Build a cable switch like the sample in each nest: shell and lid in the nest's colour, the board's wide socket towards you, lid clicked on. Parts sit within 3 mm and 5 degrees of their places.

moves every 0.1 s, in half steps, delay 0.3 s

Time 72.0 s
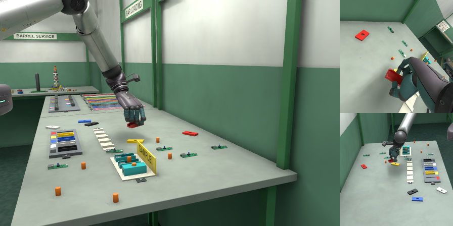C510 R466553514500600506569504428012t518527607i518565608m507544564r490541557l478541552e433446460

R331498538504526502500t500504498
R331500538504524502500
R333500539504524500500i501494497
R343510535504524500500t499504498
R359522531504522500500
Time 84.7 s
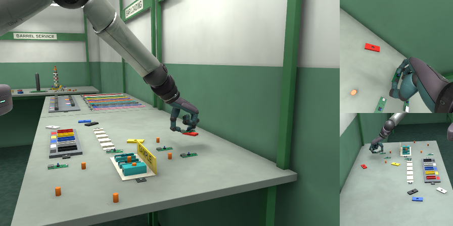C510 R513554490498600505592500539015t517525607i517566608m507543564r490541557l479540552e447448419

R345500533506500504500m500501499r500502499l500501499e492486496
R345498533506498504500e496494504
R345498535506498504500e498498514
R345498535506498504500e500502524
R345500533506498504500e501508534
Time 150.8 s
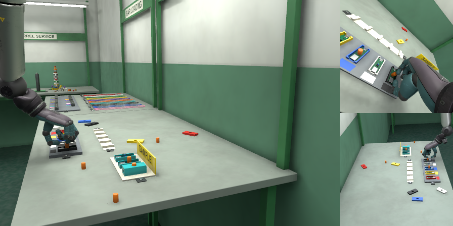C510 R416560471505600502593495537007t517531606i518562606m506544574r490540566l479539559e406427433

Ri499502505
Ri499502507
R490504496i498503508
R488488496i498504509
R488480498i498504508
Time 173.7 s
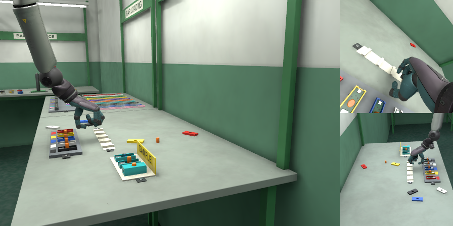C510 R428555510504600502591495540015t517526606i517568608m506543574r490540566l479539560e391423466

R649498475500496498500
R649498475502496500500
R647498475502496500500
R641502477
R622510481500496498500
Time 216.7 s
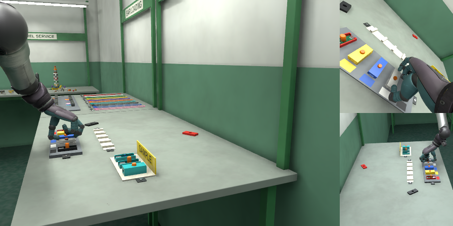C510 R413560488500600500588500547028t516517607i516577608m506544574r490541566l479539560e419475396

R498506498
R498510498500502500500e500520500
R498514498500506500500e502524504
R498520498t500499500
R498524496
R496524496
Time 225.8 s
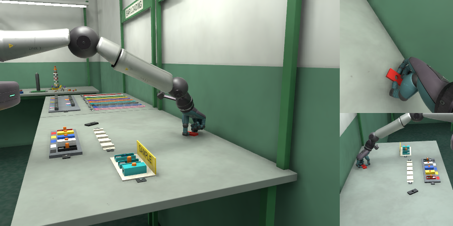C510 R525568528499600500561500579014t517526606i517566607m506543574r490540566l479539560e436477478

R398444504500518500500m500500497r500500497
R372466501500524500500m500500497r500500497l501501498
R352486503500532500500t500509496m500500497r500500497l500500498
R342496502500538502500
R338500502498544502500m500500497r499501497l500500498
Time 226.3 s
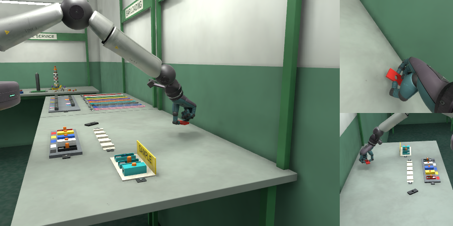C510 R516556528500600500566500575013t518527607i518565607m506543569r491540561l479539555e432455477

R338502502498548502500
R338502500498554502500e410434580
R340500498500562502500m500501498r500501499l500501499e398446594
R340500498500568502500e388458603
R340500500500574500500e386470599
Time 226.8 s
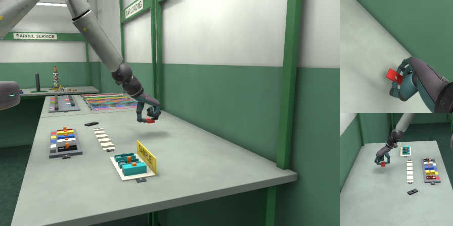C510 R479554530500600501587499549012t518527607i518566608m506544565r490541557l479539552e417432482

R340502500498580500500m500501499r500501499l500501499e398480580
R338502498498586502500e419490560
R340504498498592502500e439500547
R342502500498594502500e453508541
R346504503498596502500e465516539
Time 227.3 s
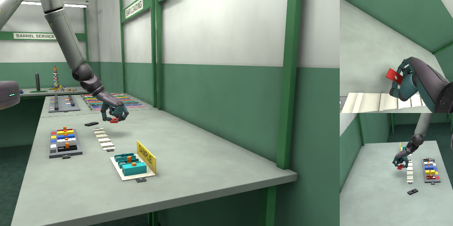C510 R444554531501600502600499496013t518527607i518566608m506545563r490542556l478541551e395422501

R350502505500598504500e473520537
R362502505500596502500
R376504505500590502500
R404512506500570502500
R438524505500546502500
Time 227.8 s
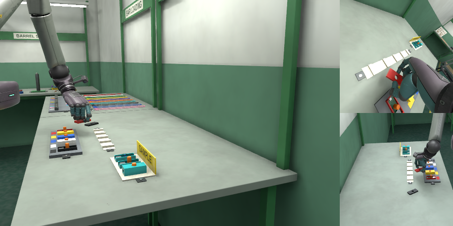C510 R411554531502600501572499430013t518527607i518566608m506545563r490542556l478541551e384423509

R470526503500524502500
hold
hold
hold
hold
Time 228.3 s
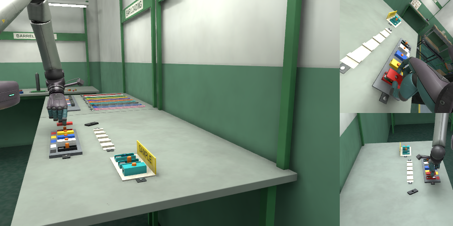C510 R395558531501600500538499407013t518527607i518566608m506545563r490542556l478541551e382428515

R498504498
R498506498
R498510496
R500510498
R500514498
R498516498
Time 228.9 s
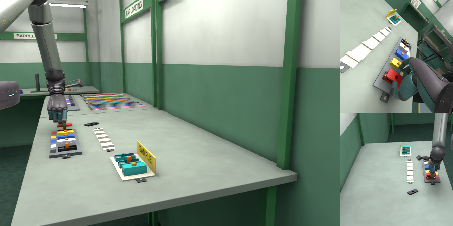C510 R395559531501600500538499407013t518527607i518566608m506545563r490542556l478541551e383429516

R498516498
R498512498
R498508498
hold
hold
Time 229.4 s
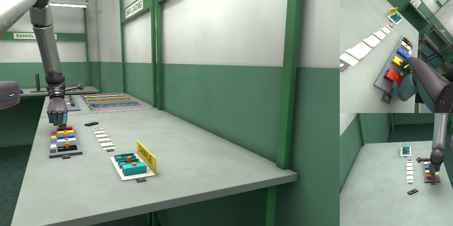C510 R395562531501600500538499407013t518527607i518566608m506545563r490542556l478541551e384431517

R500500500t499506498i501492497r500501500
Rt500502499i500497499
R498496500t500499500i500501500r500499500
R498494498500496500500t500496500i500503500r500499500e492496500
R500484498500478502500t500494502i500505500e484484496
R502478498500456502500t498488501i499512500m500499505r500499504l500500503e476474489
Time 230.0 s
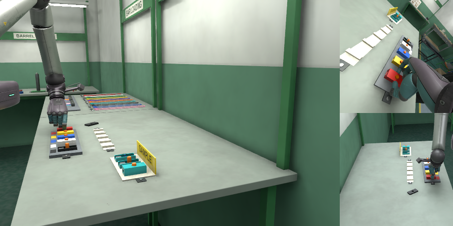C510 R395563531501600500538499407013t517527607i518566608m506545563r490543556l478541551e384432518

R502482498500428502500t498493500i498509500m500498507r500499503l500499503e466468489
R502490498500408500500t499496499m500498507r500499507l501498506e458470491
R500496498500396500500m500500506l500499504e452470493
R500498498500392498500m500500505l500500503
R500498498502390500500r500500502l500500502
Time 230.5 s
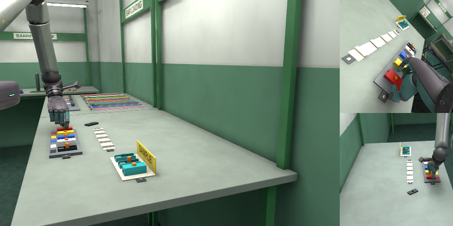C510 R395560531500600500553500415027t516518608i517575608m506544565r490541558l478541552e380428516

R500498498502394500500r500500502
R500500498500408500500
R498502498500426500500l501500501
R498502498500456500500
hold
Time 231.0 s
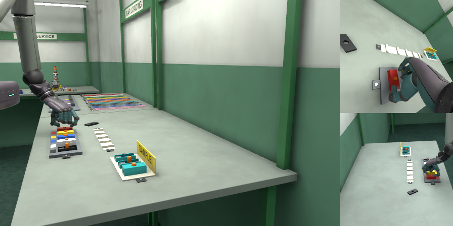C510 R396559531500600500599500487029t516516607i516578608m506543574r490540565l478539558e371422514

Rl500500501
hold
hold
R500500498500498500500
hold
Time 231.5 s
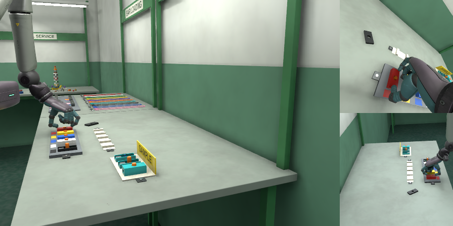C510 R395560531500600500598500520029t516516607i516578608m506543574r490540566l479539560e370421513

R500502498
R500506498
R500512498500506500500
R500514498500508500500
R498518498500508500500
R498522498i500500501
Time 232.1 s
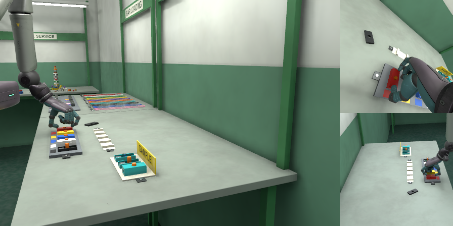C510 R396560531500600500598500521029t516516607i516578608m506543574r490540566l479539560e370421514

R498522498
R498522498500500500500t502499500
hold
Ri500499502
Rt503498501
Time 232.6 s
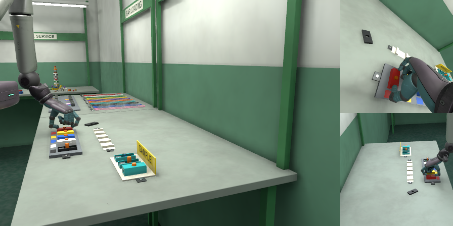C510 R396561531500600500599500517028t515517606i516578606m506543574r490540566l479539560e370422515

R500518498i500499503
R500508498
R500498498t503497501i500499503
R500488498
R498480500t503498500
R504472510500506500500t500501500
R511470530500516500500t499501500i500500499
R526478573500536498500t498501499i500500498
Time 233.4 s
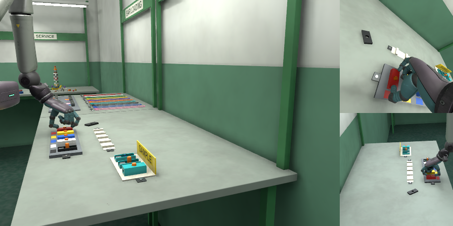C510 R396560531500600500599500517029t517515607i516577609m506543574r490540566l479539560e370421514

R540490611500554498500
R547498639500568500500
R549502649500574502500
R547512643500574502500
R541524629502568502500e534614567
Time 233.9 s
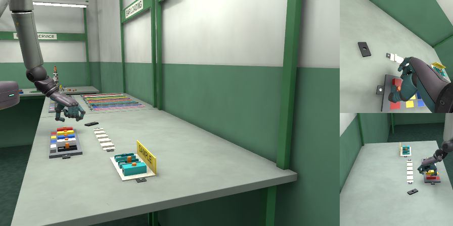C510 R399555539501600500600499503029t517516607i516577608m506543574r490540566l479539560e370420513

R530538589502550502500e521602556
R515544548502530500500
R506532516
hold
R500504500
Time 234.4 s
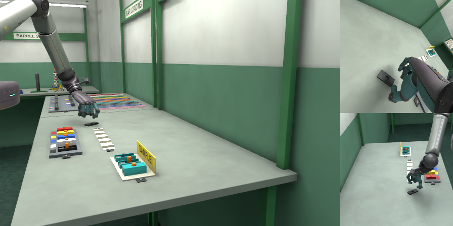C510 R410559572500600499586500449028t516517607i516577607m506543574r490540566l479539560e379441526

hold
hold
R500510500t501505500i501494500
R500520498t501512500i501488500
R500524498i501489500
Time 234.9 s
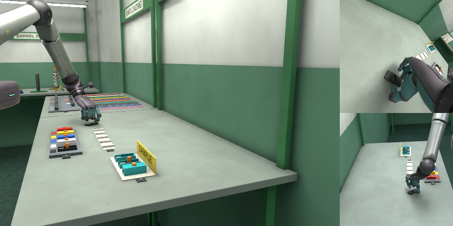C510 R411564574500600499583500444028t516517607i516577607m506543574r490540566l479539560e379447529

R500516498t500501499i500499499
R498508498i500498500
Ri500497499l500500499
Rt500502499i501492498m500500497r500500497l500500497
Rt501507498i502490496
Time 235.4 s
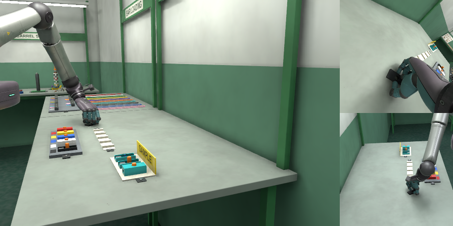C510 R411567574500600500583500444013t517526607i517566608m506543574r490540566l479539560e380449530

Rt500508498i501491497m500500497l501500497
R500494498t500508498i501490497m500500497r500500497l501501498
R500474496m500500497l501501498
R502450488500496500500i502489496m500500497r499500497l500500498
R511432454500484500500t500506497i502490495m500500497r499500497l500500498
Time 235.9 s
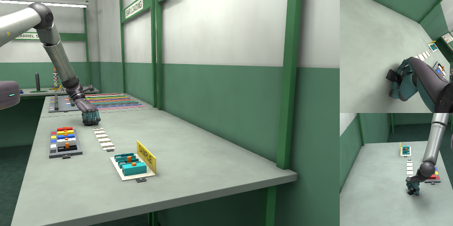C510 R411568574500600500583500444014t517525606i518564607m506543571r491540563l479539557e380449530

R524430415500472500500t500505497i502491496m500500497l500500498e499396440
R535450375500456500500t499503497i501492496m500500497r500501497l500501498
R539472353500446500500t499502498i501493497l500501498
R531492357500440500500t499501498m500501498
R523498372500440500500r500501499l500501499e475442455
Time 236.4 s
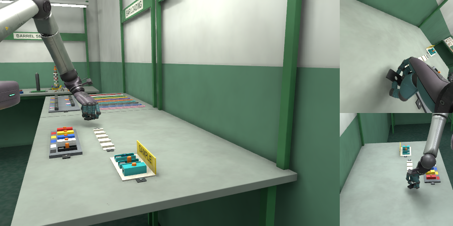C510 R413558568500600500587500451013t518526607i518564608m506543566r490540559l479540553e380438523

R515500388500440500500t499502498r500502499e465458471
R510498402500444500500t499504498i501492496m500501499e472470479
R504500414498448500500t500505498i502491496e496480478
R502500424498452500500e531484467
R502502428500454500500e561486449
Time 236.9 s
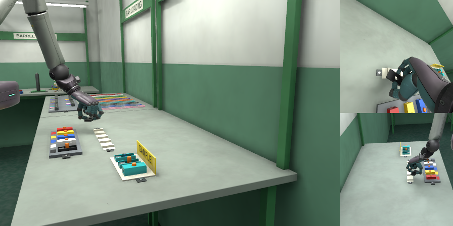C510 R420555539501600501600499493014t517525607i518564608m506544563r490542556l478542551e377420511

R504500428500450500500t499503497i501492496e586486430
R502500424500440502500t499502498i501493497e600490410
R500498422502434502500t499501498e602492394
R496498420502430502500i501494497
R494498420502428500500t499502498i501493497
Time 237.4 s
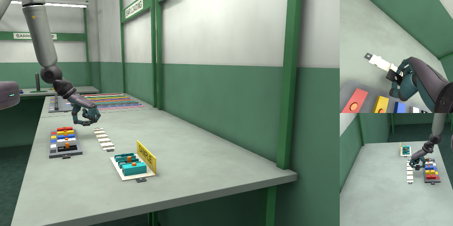C510 R421555523500600500596500526014t518526607i518564608m506545563r490543556l478542551e385416501

R494498422502426500500t499504498i501492496
R494498424502426500500t499506497i501490495
R494498428502428500500
R496498432502430500500
R497500434500432500500t500504497i502491496e514506404
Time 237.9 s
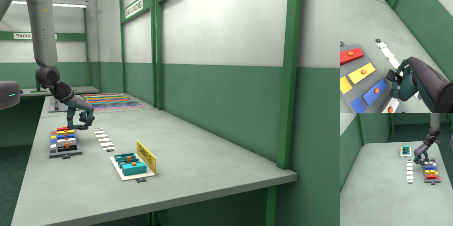C510 R421555504500600500567500574014t517525607i518564608m506545563r490543556l478542551e404415476

R499500436500432498500t499503497e507506456
R497502436500432500500t499502498i501492497e506506504
R493502436500426500500i501493497e510508520
R492502430498420502500
R491508436498426502500
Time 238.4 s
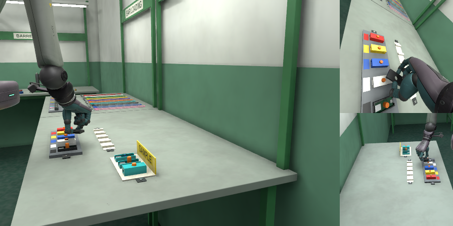C510 R421554489500600501521499598014t517526607i518564608m506545563r490543556l478542551e410416453

R495520452498446502500i501492496
R497524474498470500500
R498516490500486500500
R498506496500496500500t499503498
hold
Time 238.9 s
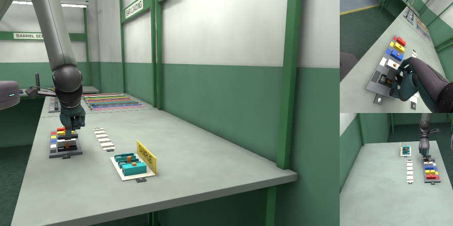C510 R420556476499600500468500595014t517526607i518564608m506545563r490543556l478542551e413419456

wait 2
R496500500
R492502500502498502500
R492506500
R496510500
R498514500
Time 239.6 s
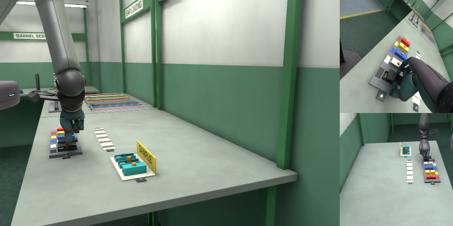C510 R420558474499600500463500593014t517525607i518564608m506545563r490543556l478542551e415421456

R498516498
R498516498
R498512498
R498508500
hold
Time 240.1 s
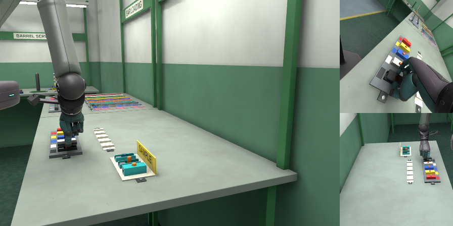C510 R419561475498600500462499593014t517525607i518564608m506545563r490543556l478542551e417424456

hold
R498500500i501493497
R498498500t500501499i501498499
R498496500t500499500i500501500
R498492498500504500500t500496500i500503500
R498484496500522498500t499494500i499505500
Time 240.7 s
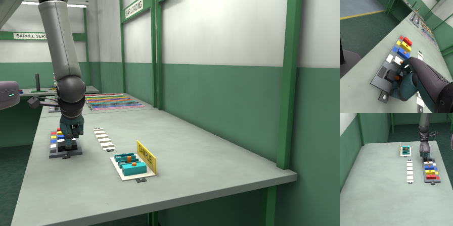C510 R419562475498600500462499593014t517525607i518564608m506545563r490543556l478542551e419425456

R500480496498546496500t498488502i498514499m500499505r500500503l501498502
R500484496498574496500t499494500i499511499m500498507r500499504l500499502
R500490496500594498500i499506500m500499508r500498507l501498505
R498496496500600498500m500500506r500499504l500499504e484490428
R496498496500598500500m500500504r499501504
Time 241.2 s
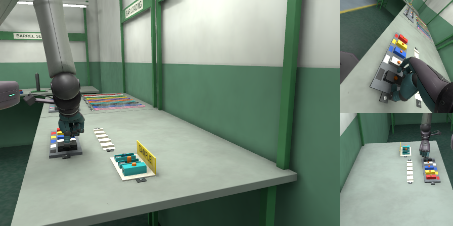C510 R419560475499600500479500598028t516516608i516574608m506544565r490543557l478541552e416422454

R494500496500596502500t500501500m500500503r500500502l500500502e504502518
R496500496500600500500r500500502e514508582
R500500496498600498500l500500502
R502500494498588498500r500499501
R500502492498570498500r500499501
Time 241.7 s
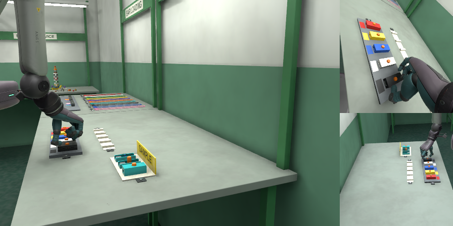C510 R418559474499600501551500586029t516516607i516577608m506543574r490541564l478539557e413420444

R500502494498542498500r500499501l501500501
hold
hold
R498498498
hold
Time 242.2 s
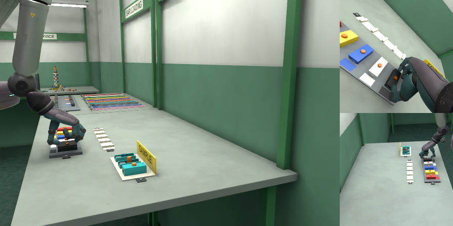C510 R419560474500600500588500547028t516517607i516577608m506544574r490540566l478539559e416423459

R498500498
R498504498
R498508498
R498512498
R498514498
R496518498
R496520498t501499500
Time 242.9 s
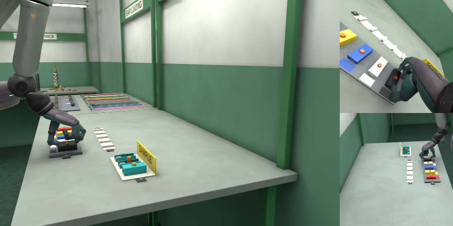C510 R419560474500600500588500547028t516517607i516577608m506544574r490540566l479539559e417424460

R498520498i500500501
hold
Rt502497501
hold
Ri500499502
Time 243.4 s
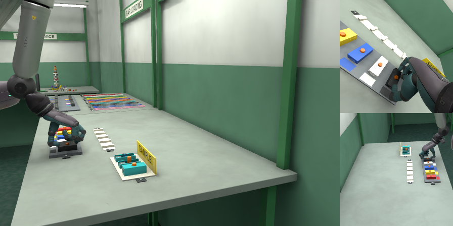C510 R419561473500600500588500547027t515518606i516578606m506544574r490540566l479539559e418425460

R498516500t501490507i499508512
R498504500t501484513i499508514
R496496498t500484512i499510514
R494494498t498484509i499514511
R496490498t499483504i499516506
R500472498t499491500i499516503
R500446498t501503498i500508499
